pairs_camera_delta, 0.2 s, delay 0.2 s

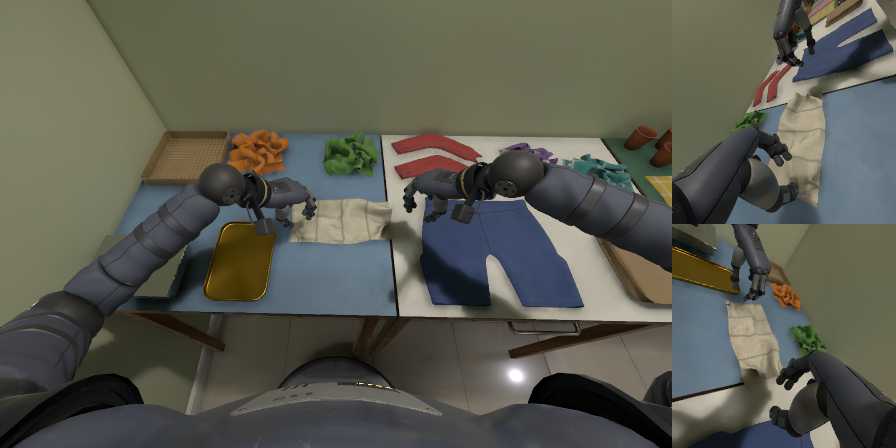R 192 -28 624, -1 53 85, -70 -60 38, 30, tips 15 24 124, 24 69 126, 6 70 125, -10 40 66, -21 39 60. L -89 -13 653, 5 51 86, -81 53 -26, 30, tips 15 -24 125, 24 -69 125, 6 -69 125, -10 -40 66, -21 -39 59. Base. Head 0 57. Camera 615, 0 -54 -84

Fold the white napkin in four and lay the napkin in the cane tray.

R: position x=+8 y=-3 z=-7 rotation rx=-0.5 ry=+0.4 rz=-0.3 grip=+1 index index_x=+0 index_y=+0 index_z=+0 middle middle_x=+0 middle_y=+0 middle_z=+0 ring ring_x=+0 ring_y=+0 ring_z=+0 little little_x=+1 little_y=+0 little_z=+0 | L: position x=+1 y=-4 z=-4 rotation rx=-0.2 ry=-0.1 rz=+1.4 grip=+1 thumb thumb_x=+0 thumb_y=+0 thumb_z=+0 index index_x=+0 index_y=+1 index_z=+0 middle middle_x=+0 middle_y=-1 middle_z=+1 ring ring_x=+0 ring_y=+0 ring_z=+0 little little_x=+0 little_y=+0 little_z=+0 | base forward=+0 left=+0 turn_left=+0.0
